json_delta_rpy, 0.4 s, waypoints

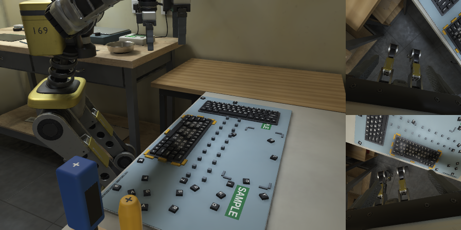R 352 -197 305, 0 0 -100, 0 -100 0, 110. L 276 47 236, 0 0 -100, 0 -100 0, 110. Base. Camera 230 -1046 452, 11 90 -43, 99 -12 0

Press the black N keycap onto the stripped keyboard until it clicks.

{"right": {"position": {"x": -0.3, "y": 0.4, "z": 0.2}, "rotation": {"roll": 0.0, "pitch": -0.1, "yaw": 0.0}}, "left": {"position": {"x": 0.0, "y": 0.4, "z": 0.0}}, "base": {"forward": 15.5, "left": 1.7, "turn_left": 9.1}}
